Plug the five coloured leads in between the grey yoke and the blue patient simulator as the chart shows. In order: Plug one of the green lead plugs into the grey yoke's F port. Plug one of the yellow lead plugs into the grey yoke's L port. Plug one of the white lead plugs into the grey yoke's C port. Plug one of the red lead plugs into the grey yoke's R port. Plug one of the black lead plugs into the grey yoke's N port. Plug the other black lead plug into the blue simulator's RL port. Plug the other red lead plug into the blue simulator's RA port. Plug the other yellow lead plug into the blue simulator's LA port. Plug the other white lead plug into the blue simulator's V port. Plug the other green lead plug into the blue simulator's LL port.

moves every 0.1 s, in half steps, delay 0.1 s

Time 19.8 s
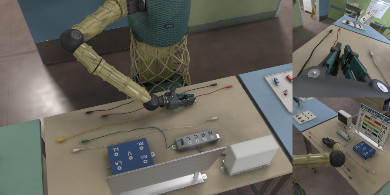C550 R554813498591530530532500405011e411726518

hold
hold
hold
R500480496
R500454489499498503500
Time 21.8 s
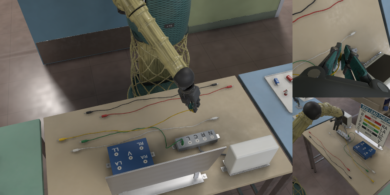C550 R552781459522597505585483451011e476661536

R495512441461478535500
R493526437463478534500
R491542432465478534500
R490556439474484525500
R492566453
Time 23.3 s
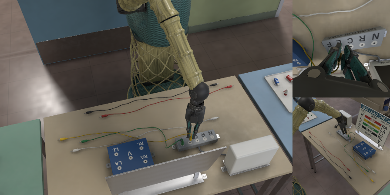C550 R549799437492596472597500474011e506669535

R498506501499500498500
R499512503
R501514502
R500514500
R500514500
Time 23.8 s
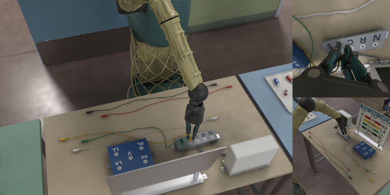C550 R548802437493596472597500474011e506671534

R500514500
R500512500
R500510500
R500510500
R500510500
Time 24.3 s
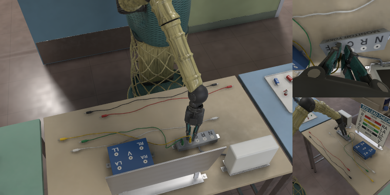C550 R548805437493596472597500474011e507672534

hold
hold
R498508501
R498514501
R498518501
R498520501
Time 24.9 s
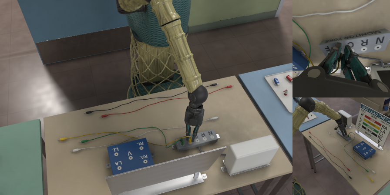C550 R548805437493595471597499474011e508672534

R498522501
hold
hold
R498506501
R498498501
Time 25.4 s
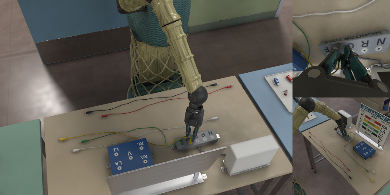C550 R549806437493595471597499474011e508673534

hold
hold
R498498501
R498498501500500500511
hold
hold
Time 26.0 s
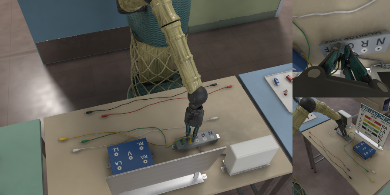C550 R548806437493596472597499474011e507673533

R498500501
hold
hold
hold
hold
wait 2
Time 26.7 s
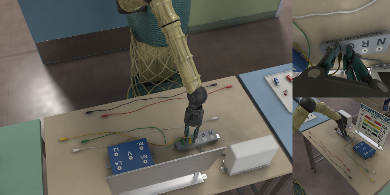C550 R548806437493596472597499474022e507673533

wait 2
R503476507
R507454516501502497500
R515440528512510488500
R523442536526518475506e412484485
R526452534532522468500e398498474
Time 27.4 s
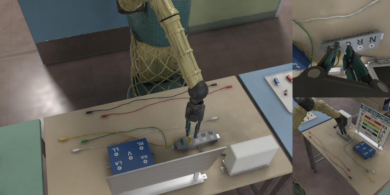C550 R551797442498597477595495469022e498667535

R529462535533522467500
R533470538535522466500
R534476537535522466500
R534484535534524465500
R533490533534524465516
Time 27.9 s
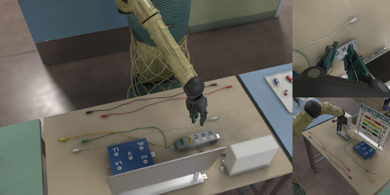C550 R559788451526597504582481446028e477671528

R534492535534524465500
R535496534534524465500
R535504533534524465500
R532510532533522465500
R532514532533522465500e426576463
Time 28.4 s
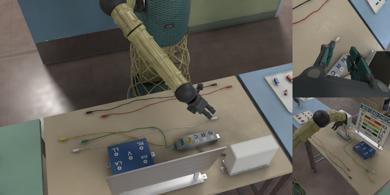C550 R567787459554582521563478426044e463680522

R534516531534524465500
R532524527534524465500
R530532524534524465500
R528542523534524465500
R523550518533524467500
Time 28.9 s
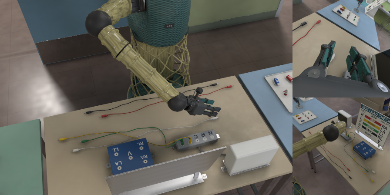C550 R576792467580553527539487409044e445702513

R517556514525520473500
R513558509518514481500
R509550505510506489500
R503540501
R503522501
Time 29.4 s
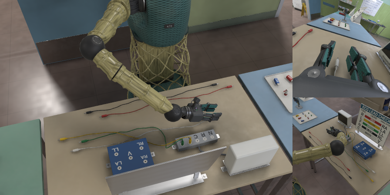C550 R581807470593530523524500403045e436731507

R501508502
hold
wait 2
R498502501
R496504500
R493504499500500500487
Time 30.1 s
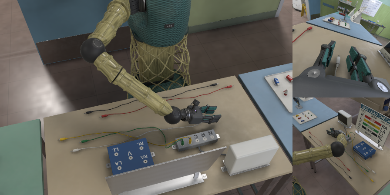C550 R581809470593530523524500403045e436732507

R493504499
R494506501500500500477
R498508501
R500510500
R500510500
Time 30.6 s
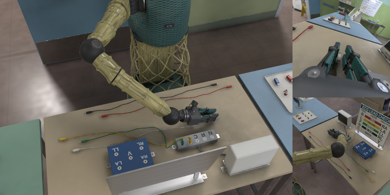C550 R579811470593529523524500403018e435733507

R500510500
R501510502
R501510502
R500510500
R500500500
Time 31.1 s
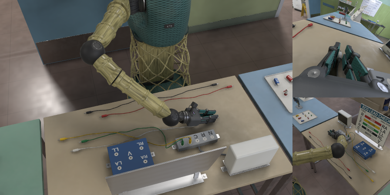C550 R579813470593529523524500403018e435735507

hold
hold
hold
hold
hold
R501502502500500500482
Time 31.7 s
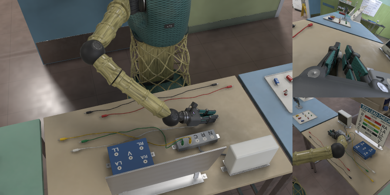C550 R579813470593529523524500403018e435734507

hold
R502502499
hold
hold
hold
